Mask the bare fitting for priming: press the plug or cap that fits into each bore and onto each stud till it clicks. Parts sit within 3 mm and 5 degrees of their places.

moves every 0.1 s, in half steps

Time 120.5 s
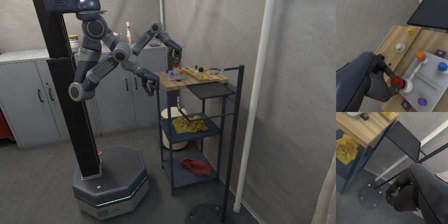C527 R478589479500600500596500529000t514538623i519549625m506544568r490541561l479540555e394583481 L511574572500600500402500518006t514469624i515440626m507456563r490458556l478458551e432576593

hold
hold
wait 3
L497502500
L497506500
L499508498
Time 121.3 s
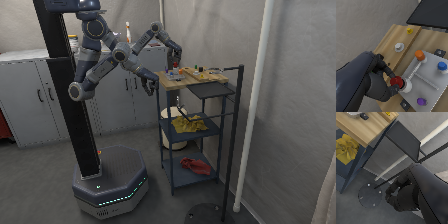C527 R478589479500600500596500529000t514538623i519549625m506544568r490541561l479540555e394583481 L511575572500600500402500518006t514469624i515440626m507456563r490458556l478458551e431576593

L499508498
L497506500
L498506501
L498508501
L498508501
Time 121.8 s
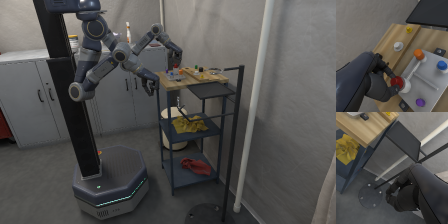C527 R478589479500600500596500529000t514538623i519549625m506544568r490541561l479540555e394583481 L511578572500600500402500518006t514469624i515440626m507456563r490458556l478458551e430577593

Ri500502500 L497508500
L497508500
hold
hold
L498502501t503478492i505524490m500499500r499499500
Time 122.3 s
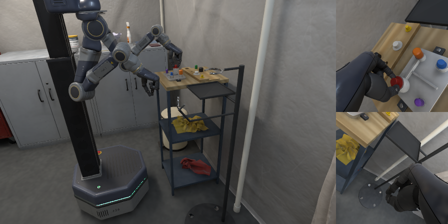C527 R478589479500600500596500529000t514538623i519549625m506544568r490541561l479540555e394583481 L511579572500600500402500518006t514469624i515440626m507456563r490458556l478458551e429578593

L498506501t504469487i506532484
L498514501t505468486i507533483
L497524503
L497534503
L498540501
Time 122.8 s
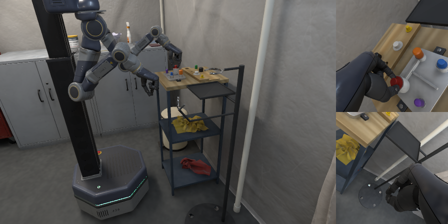C527 R477589479500600500596499529000t514538623i519549625m506544568r490541561l479540555e394583481 L511580572503600500402503518006t514469624i516440626m507455563r489457556l478458551e428578593

L498542501
L498540501
L498528501
L498514501
L498504501
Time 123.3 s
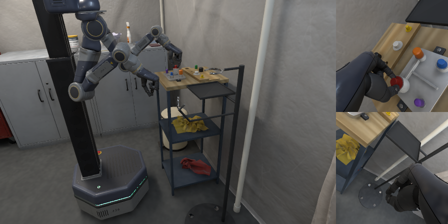C527 R478589479500600500596500529000t514538623i519549625m506544568r490541561l479540555e394583481 L511580572501600500402501518006t514469624i516440626m507455563r489457556l478458551e428578593

L497496500
L497494500
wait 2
L497496500t504471488i506529486m500500501l500500501
L497498500t502488496i502512495m500500502r501502503l500500503
Lt501507500i500491499m500500506r501502507l501502507
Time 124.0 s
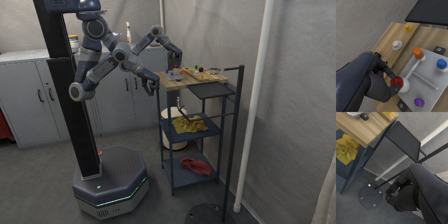C527 R478589479500600500596500529000t514538623i519549625m506544568r490541561l479540555e394583481 L511579572500600500402500518006t514469624i515440626m507455564r490458557l478458552e429578593

L498496501t501514501i500484500m500501506r500501505l501502504
L500486500t501516501i500482500r500501503l500501502
L497478500t500511500i499489500m499500503r500500502l500500502
L497464500t500503500i500497500m499501505
L497450500i500501500r500500502
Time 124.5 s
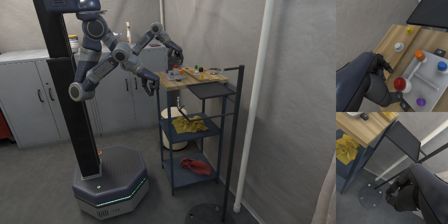C527 R478589479500600500596500529000t514538623i519549625m506544568r490541561l479540555e394583481 L511575572500600500402500518030t515484624i515422625m506456571r490459563l478460558e432576593

L494434500r500500502l500500501e539470508
L487424501r500500502l500500501
L476424505
L464428505
Ri500502500 L457440505l501501501
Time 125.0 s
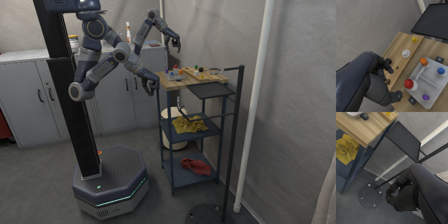C527 R478589479500600500596500529000t514538623i519549625m506544568r490541561l479540555e394583481 L508557572500600500402500518028t515483625i515423625m506457574r490459565l478460559e442568594

L457454505
L467466505e515480532
L476474503e514474568
L485488505e506480556
hold
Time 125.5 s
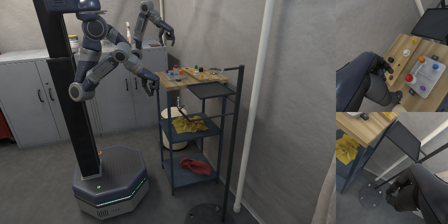C527 R478589479500600500596500529000t514538623i519549625m506544568r490541561l479540555e394583481 L499547573500600501402500518028t515483625i515423625m506457574r490459566l479461560e445562604

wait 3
L497500500
hold
hold
Rt500502499
Rt500498499i499506501m500500502r500500501l500500501
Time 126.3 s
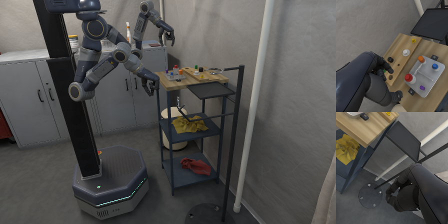C527 R478589479500600500596500529000t514538623i519549625m506544568r490541561l479540555e394583481 L499547573500600500402500518028t515483625i515423625m506457574r490459566l479461560e445562604

Rt500491500i498515502m500500504r500500502l500499502 L497498500
Rt500486501i498521502m500500506r500499505l500499504
Ri497520501l500499503
Rt500494500i498509498r500500502
Rt501499500r500500501
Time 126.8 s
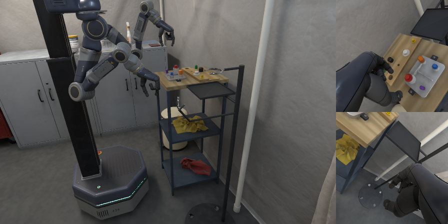C527 R478589479500600500596500529017t514524624i516569627m506544574r490540566l478539559e394583481 L499547573500600500402500518028t515483625i515423625m506457574r490459566l479461560e445562604

Rt501501500
Rt501502501
hold
hold
Rt500501500
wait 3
Rt500501500
R497498503
hold
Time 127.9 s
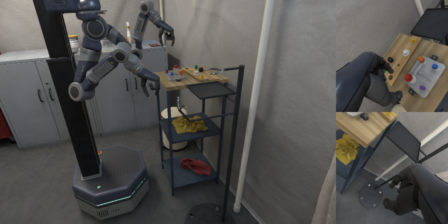C527 R478589479500600500596500529014t515527624i515568626m506544574r490540566l478539559e393583481 L499547573500600500402500518028t515483625i515423625m506457574r490459566l479461560e445562604

hold
hold
hold
hold
hold
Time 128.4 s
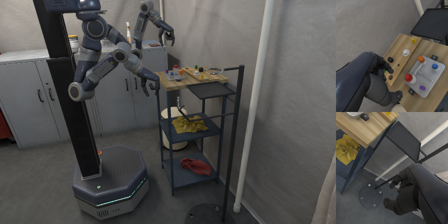C527 R478589479500600500596500529014t515527624i515568626m506544574r490540566l478539559e393583481 L499547573500600500402500518028t515483625i515423625m506457574r490459566l479461560e445562604

hold
hold
hold
hold
hold
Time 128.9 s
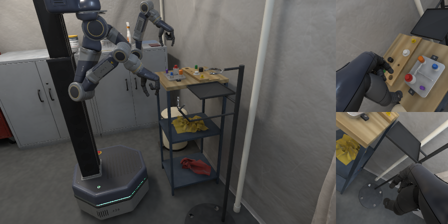C527 R478589479500600500596500529014t515527624i515568626m506544574r490540566l478539559e393583481 L499547573500600500402500518028t515483625i515423625m506457574r490459566l479461560e445562604

done
